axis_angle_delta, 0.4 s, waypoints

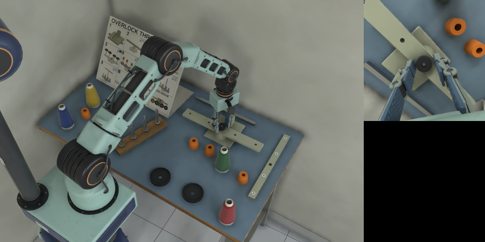R 612 -112 836, 0 -1 -100, -89 45 0, 40. Base. Camera -353 -582 2083, 54 37 -75, 56 -83 -1

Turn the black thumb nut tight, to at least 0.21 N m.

position: 0.0 0.0 0.0; rotation: 0.00 0.01 1.00 54.1
base: 0.0 0.0 0.0
